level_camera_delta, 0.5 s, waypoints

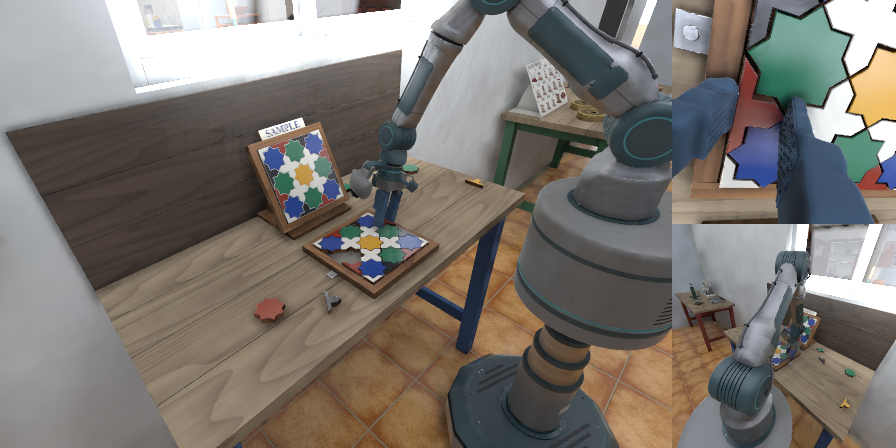R 102 572 868, -18 97 -17, -71 -25 -66, 33. Base. Camera 611, -2 55 83, 100 4 0

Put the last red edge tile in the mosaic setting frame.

R499500500500500500515 B500500500
